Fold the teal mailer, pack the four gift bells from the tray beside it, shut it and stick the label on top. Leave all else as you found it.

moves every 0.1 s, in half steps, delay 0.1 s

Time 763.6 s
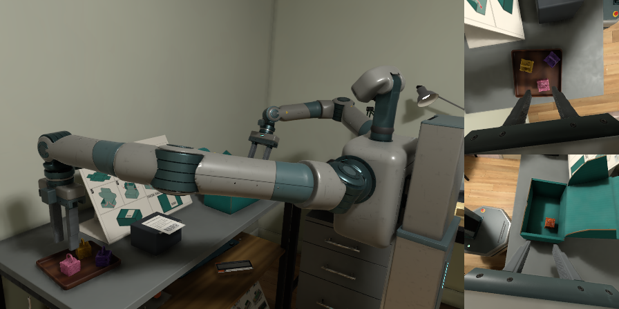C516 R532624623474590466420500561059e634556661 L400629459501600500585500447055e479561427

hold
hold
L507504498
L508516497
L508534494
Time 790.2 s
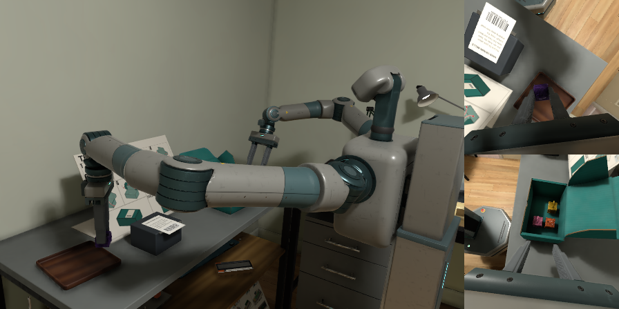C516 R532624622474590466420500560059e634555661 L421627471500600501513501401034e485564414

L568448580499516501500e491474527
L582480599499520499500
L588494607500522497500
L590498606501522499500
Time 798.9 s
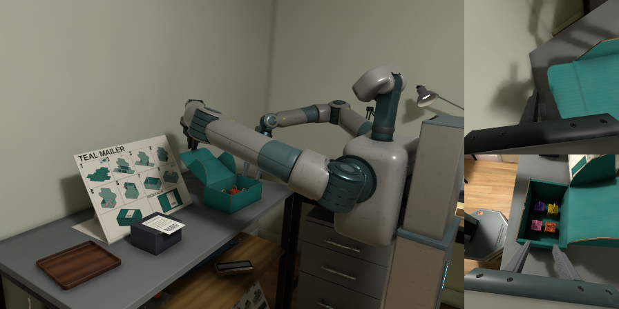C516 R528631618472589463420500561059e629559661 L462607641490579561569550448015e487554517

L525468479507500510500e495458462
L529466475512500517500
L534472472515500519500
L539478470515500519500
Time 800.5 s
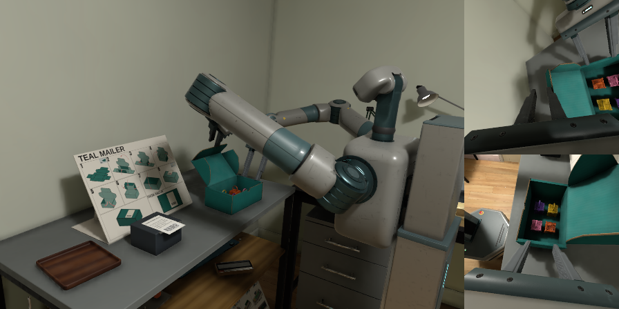C516 R528631617472589463420500560059e629559661 L488593621485576563567555450028e489529495

L550492464473500464512
L550504464475500465500
L548512463475500468505
L540518469482500475500e496512507
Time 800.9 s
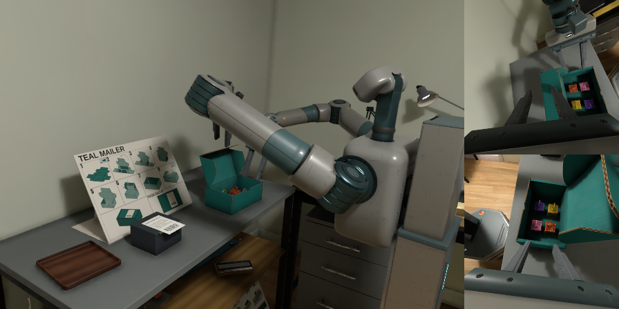C516 R528631617472589463420500560059e629559661 L497591614503586551576531443051e488530496

L530518476e496506502
L518512487497500494500
L507508496499500499500
hold
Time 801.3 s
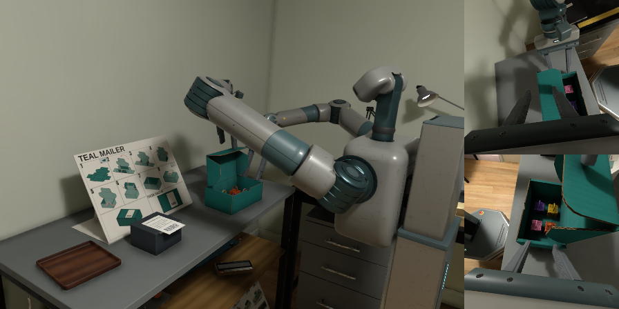C516 R528631617472589463420500560059e629559661 L504593610513589544579518441056e487531496

L499504501
hold
hold
L504506496500500500500
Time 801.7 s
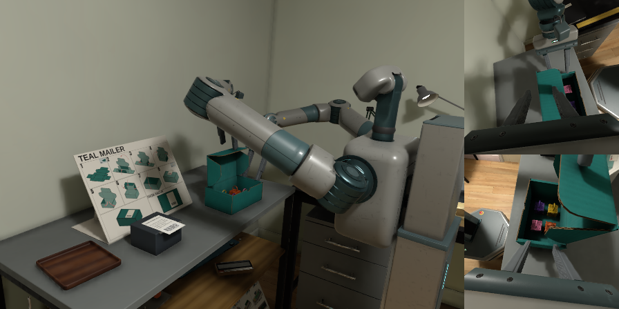C516 R528631617472589463420500560059e629559661 L504593609513589543579517441056e487531496

L512512490499500499500
L525520479497498497500
L536528471496498496500
L543536466
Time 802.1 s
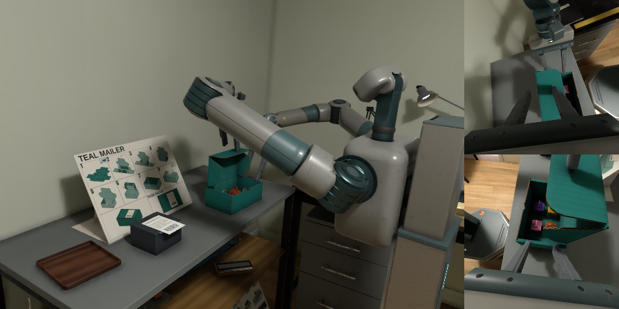C516 R528631617472589463420500560059e629559661 L507595607514590542579515441056e487531495

L543542466
L541548468
L537554469e497500486
L533558473e497502492
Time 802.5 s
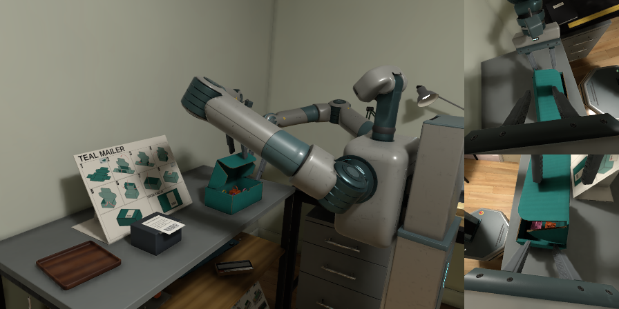C516 R528631617472589463420500560059e629559661 L515601601515590541579514441056e486531491

L526560478e497506497
L516560485e494512503
L508556491
L499550499
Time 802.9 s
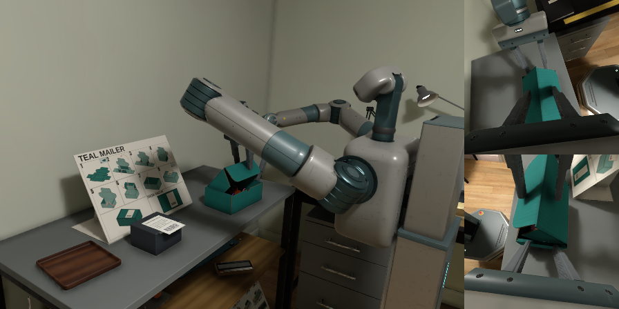C516 R528631617472589463420500560059e629559661 L520611597516590541579513441056e486532490

L493544504
L493536504
L499530501
L503526497
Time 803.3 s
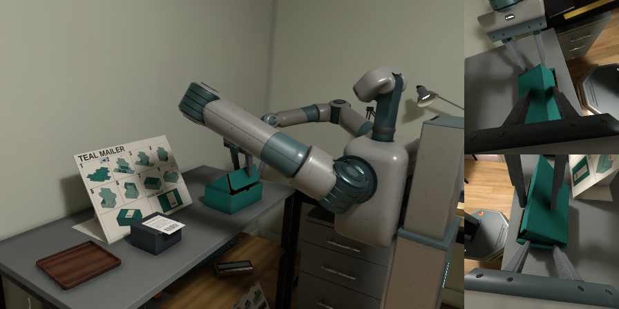C516 R528631617472589463420500561059e629559661 L520618597516590541579513441057e484535492

L508528494
L515530487
L522534482
L525534479
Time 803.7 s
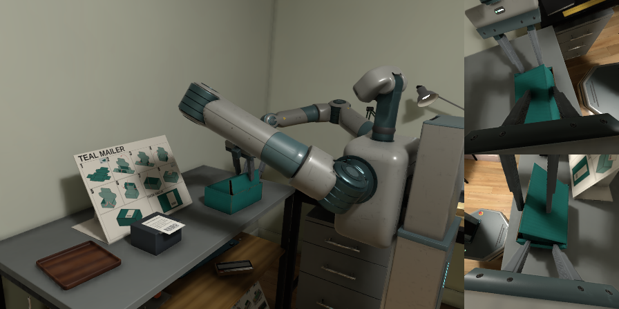C516 R528631617472589463420500561059e629559661 L522622595515590542579514441056e484535492

L526534481e502500507
L519532485e502500507
L512534490
L506532497
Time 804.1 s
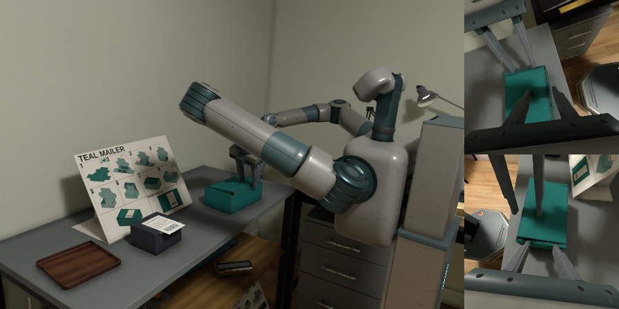C516 R528631617472589463420500561059e629559661 L526628592515590542579514441056e485535493

L501528499
hold
hold
hold
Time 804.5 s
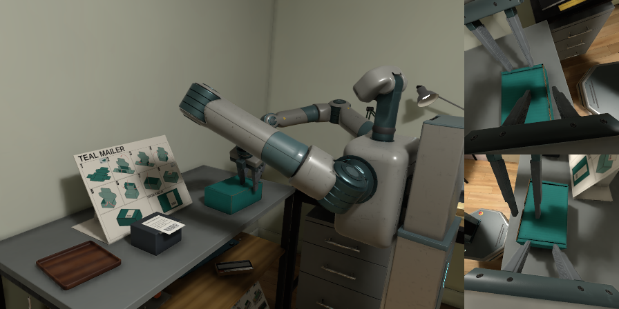C516 R528631617472589463420500561059e629559661 L527631592514589542579515441056e484536494

L500498500
L498480496
L491452483497498500500
L478430465499496504497
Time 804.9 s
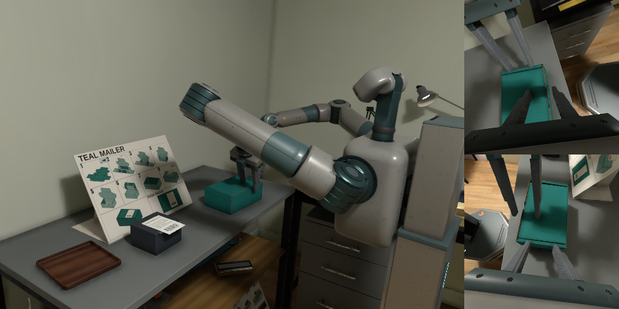C516 R528631617472589463420500560059e629559661 L527629592515590541579514441056e485535493

L458442433499494510500e505458425
L442470407498494514500e501462405
L431492389496492519500
L428500383495492520497
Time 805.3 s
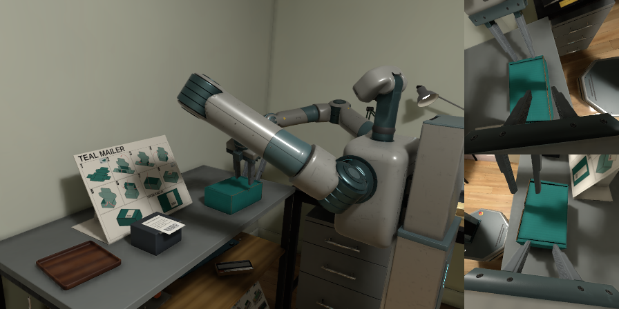C516 R528631617472589463420500561059e629559661 L519620580507591541580519443053e485529481

L428502383495492520500
L430502385494492519500
L430502385494492519500e489532383
L428502383494490519496e489548380
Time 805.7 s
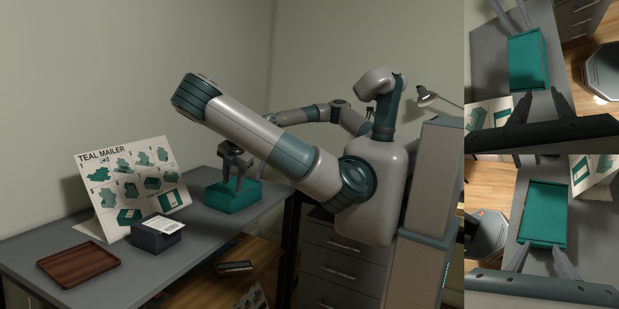C516 R528631617472589463420500561059e629559661 L507621559495592539580527447050e485527461

L427502385495490520500e493556376
L427502385495490520500e497566377
L428504386494492521500e506566377
L430504385494492521496e513574378
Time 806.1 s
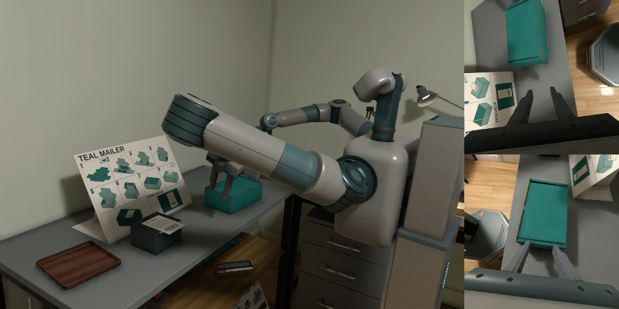C516 R528631617472589463420500560059e629559661 L496621541484591537580534450046e484537438

L430502385495492520500e524574378
L427502385495490520500e527592380
L427502385495490520500
L427502385494490521496
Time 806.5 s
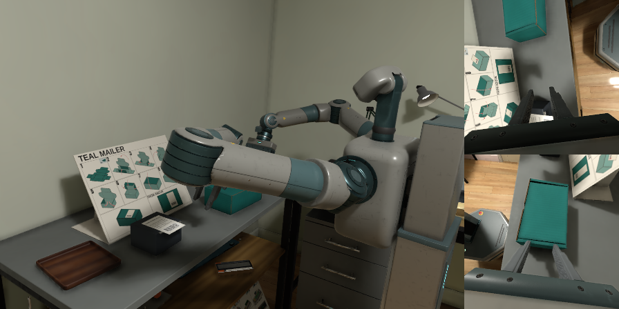C516 R528631617472589463420500561059e629559661 L482621518470589533577544453042e487551416

L430500388495490520500
L436500396494492519500
L448500418495494514500
L464500445496494510500
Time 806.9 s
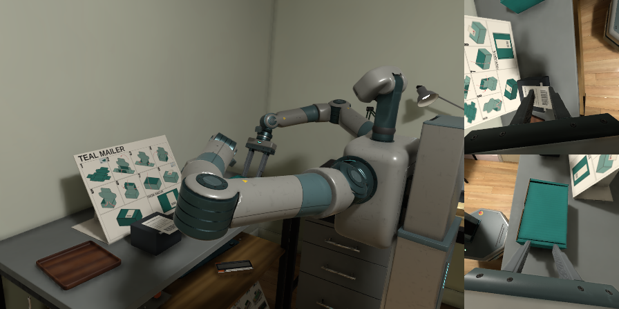C516 R528631617472589464420500561059e629559661 L471622499458586529574551456038e496568396

L481500471497496506500
hold
hold
hold
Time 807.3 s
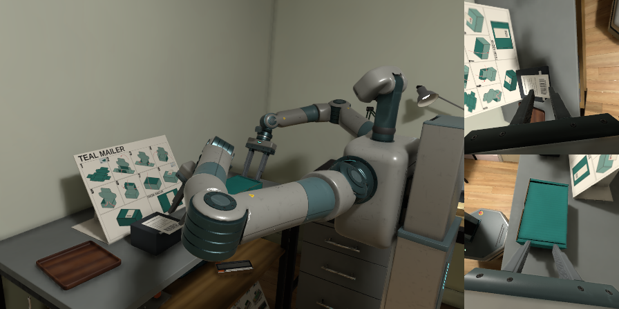C516 R528631617472589464420500560059e629559661 L467622493455585527573553457038e500574391

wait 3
L502498504
hold
hold
L500500503
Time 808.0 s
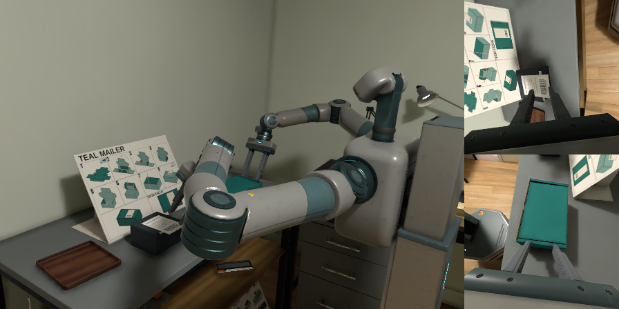C516 R528631617472589464420500560059e629559661 L468621493455585527573553457038e500574391

hold
hold
L500508503
L500516503
L499528501
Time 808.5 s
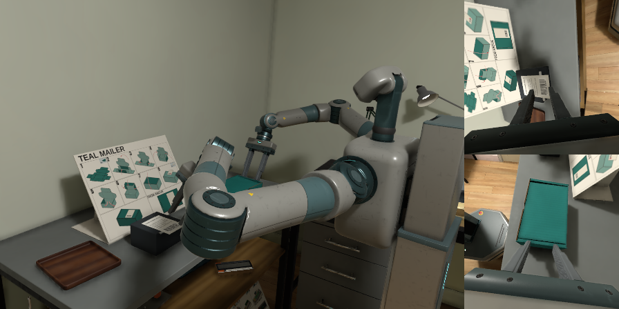C516 R528631617472589464420500560059e629559661 L467622494455585527573553457038e500574391

L497536503
L492542506
L488540510
L483530512
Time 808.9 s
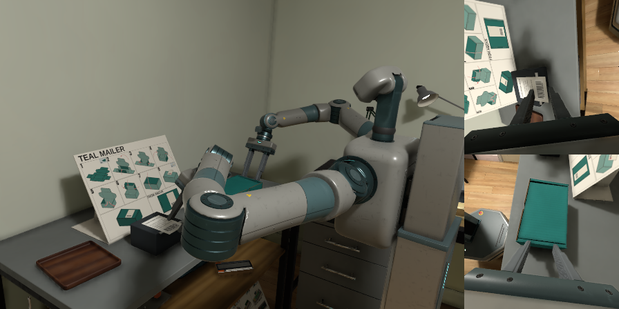C516 R528631617472589464420500560059e629559661 L466629494455585527573553457038e500575391

L482518513
L486502512
L489490509
L493480504
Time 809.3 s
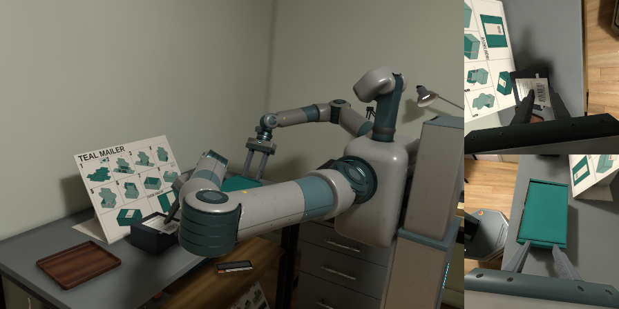C516 R528631617472589464420500560059e629559661 L464632496455585527573553457038e498574393

L492474506
L492476506
L493480507
L495490506
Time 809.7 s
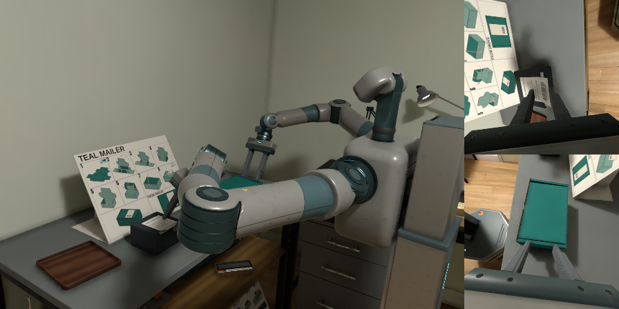C516 R528631617472589464420500560059e629559661 L462628497455585527573553457038e498573394

hold
hold
L500502503500500500462
hold
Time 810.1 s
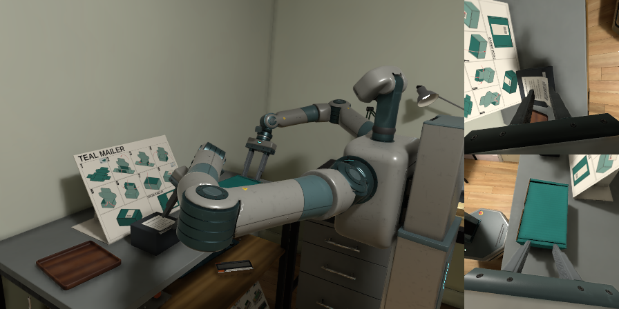C516 R528631617472589464420500560059e629559661 L462627497455585527573553457038e497572394

hold
hold
hold
hold
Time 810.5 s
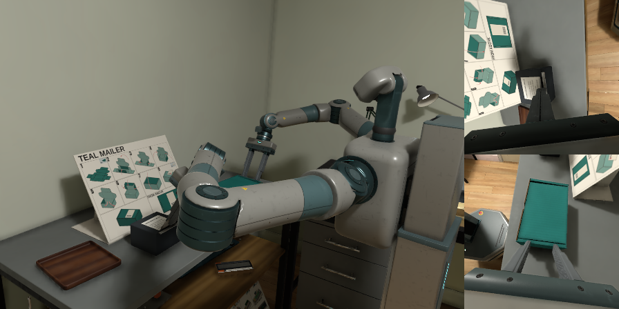C516 R528631617472589464420500560059e629559661 L462627497455585527573552456000e497572394

L493490504
L490478507
L483454512
L483436512
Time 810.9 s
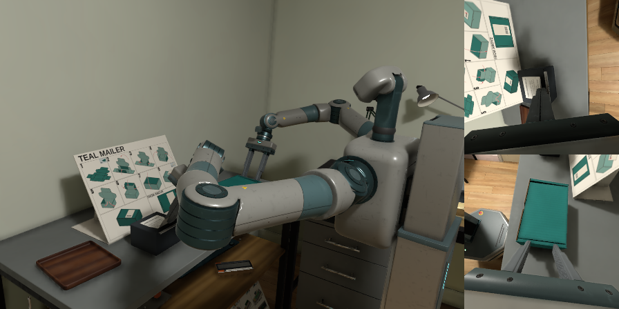C516 R528631617472589464420500560059e629559661 L461625497455585527573552456000e497572395

L479410513
L481396520
L497404541500502503500e480436542
L521424566
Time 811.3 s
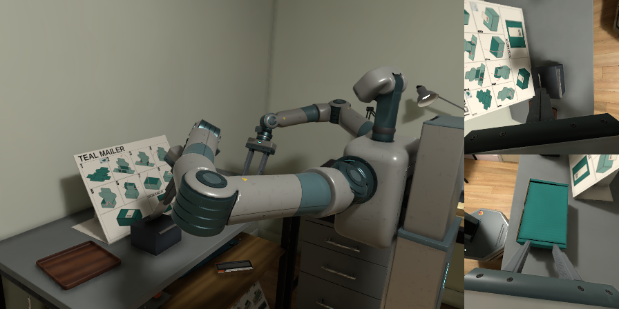C516 R528631617472589464420500560059e629559661 L458610500455585527573553457000e495567398

L541456588502502504500
L553480602503504503500
L559496610503504503500e464430600
L562500610503504503500e468428610
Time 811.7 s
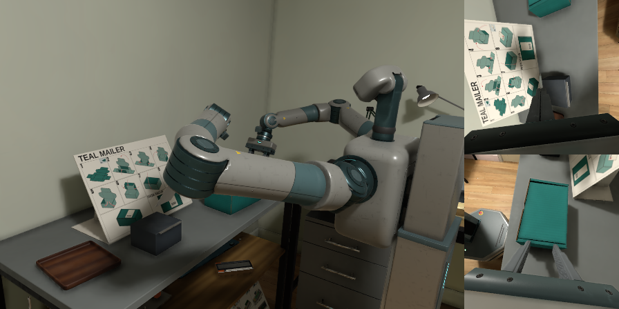C516 R528631617472589464420500560059e629558661 L464602515454584529571555456000e490554410

L562500610503504503500e473430617
L562498610503504503500e477438621
L562498610501506501500e480444627
L562498610501506501500e486450629
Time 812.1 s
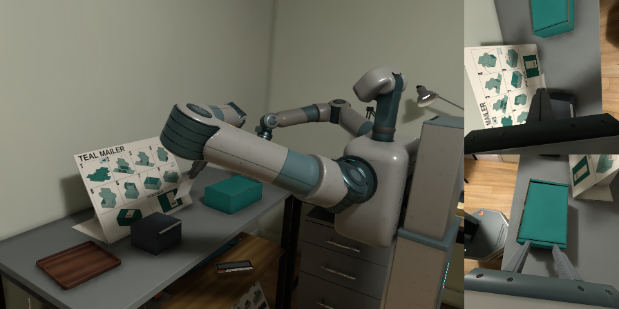C516 R528631617472589464420500560059e629559661 L475602534453583531569556455000e484541430

L560498608503504503500e493454630
L560500608503504503500e500460632
L560500608503504503500e506464631
L560500608503506503500e513470630
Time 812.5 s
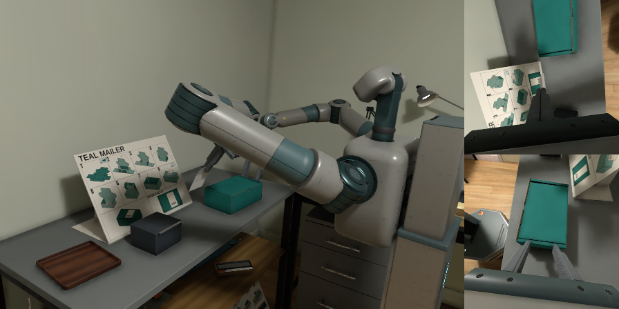C516 R528631617472589463420500560059e629559661 L485602554452582532567558454000e483532453

L560498608e518474630
L560498608503504503500e524480627
L559498610503504503500e528484625
L560500608503504503500e534490622
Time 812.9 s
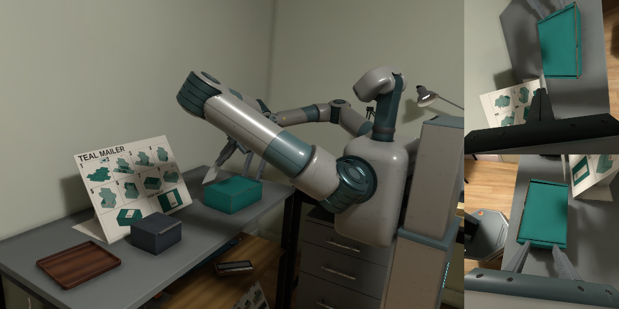C516 R528631617472589463420500560059e629559661 L496602573452580534565559453000e485527476

L562506607503504503500e536494619
L563512603503504503500e541502618
L561520593e539508608
L556526577e536514594
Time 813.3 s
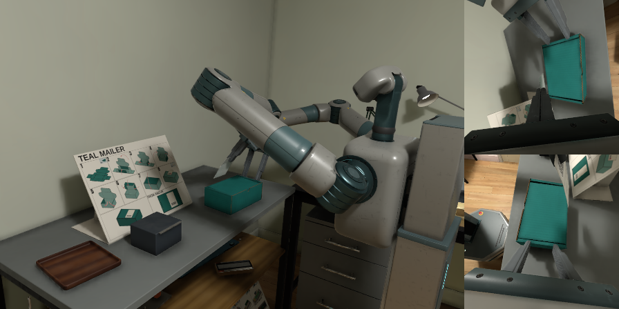C516 R528631617472589463420500560059e629559661 L506603592451579536563561452000e492525498

L541538547e522518567
L527548515
L520552491
L521552481
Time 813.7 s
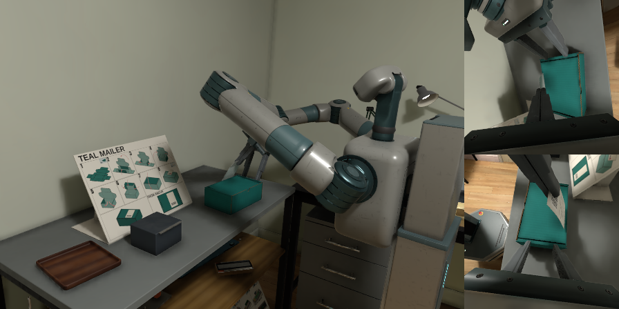C516 R528631617472589463420500560059e629558661 L514610599451579537563562452000e497528512

L525552479
L523552481
L522552482
L518552484
